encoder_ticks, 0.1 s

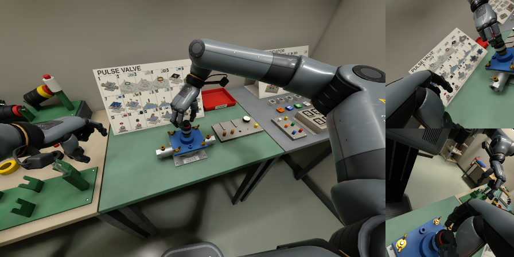R joints 88 55 -70 94 132 -80 -68, 515 -41 185, 2 -1 -100, -57 82 -2, 35, tips 17 21 124, 26 72 125, 6 73 125, -13 40 66. L joints 69 133 -65 142 -80 32 -159, 418 241 219, 19 -5 -98, -95 24 -20, 46, tips 17 -4 124, 27 -89 125, 6 -44 75, -13 -40 66. Torso joints 627. Base. Head -8 45. Camera 131 -12 534, 70 -10 -71, -14 -99 0
3049,2670,1249,3123,3550,1142,1269,35,17,21,124,26,72,125,6,73,125,-13,40,66,2832,3563,1307,3659,1138,2412,241,46,17,-4,124,27,-89,125,6,-44,75,-13,-40,66,627,0,0,2048,1958,2560

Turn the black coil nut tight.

3047,2674,1249,3127,3548,1144,1268,16,17,29,123,25,65,124,6,65,124,-13,40,67,2832,3563,1309,3660,1137,2413,243,46,17,-3,124,28,-89,125,6,-44,75,-13,-40,66,627,0,0,2048,1957,2560
